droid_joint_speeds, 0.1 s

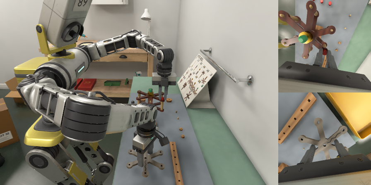R joints 104 45 -125 114 -91 63 -83, 390 -194 844, 0 0 -100, -51 -86 0, 62. L joints 105 24 -104 88 104 -83 -28, 472 79 971, 0 0 -100, 100 0 0, 14. Torso joints 385. Base. Camera 383 -716 1386, -3 90 -44, 100 4 0

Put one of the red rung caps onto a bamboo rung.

[0.00, 0.01, 0.00, 0.01, -0.01, 0.00, 0.00, 0.47, 0.02, 0.00, 0.02, 0.00, 0.02, -0.03, 0.00, 1.00, 0.000, 0.000, 0.000, 0.00]
